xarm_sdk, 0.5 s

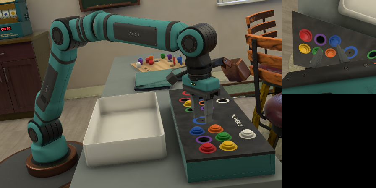R 658 -680 870, 0 0 -100, -35 94 0, 44. Base. Camera 393 -1473 1238, 11 94 -32, 98 -16 -12
arm.set_servo_cartesian([658.4, -680.0, 869.7, -179.9, -0.1, -159.7])
arm.set_gripper_position(340)
base.move(0.0, 0.0, 0.0)

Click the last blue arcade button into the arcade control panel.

arm.set_servo_cartesian([690.5, -533.9, 870.2, -180.0, 0.1, -159.8])
